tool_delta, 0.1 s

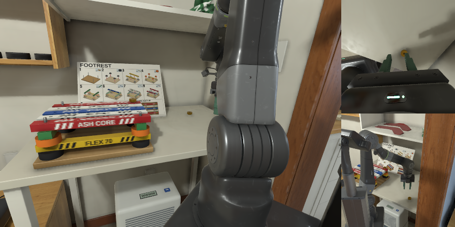R 208 185 650, -1 100 0, 65 0 76, 37. Base. Camera 286, 1 30 95, 100 -4 0

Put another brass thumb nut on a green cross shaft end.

R477520505500499476500 B500500500
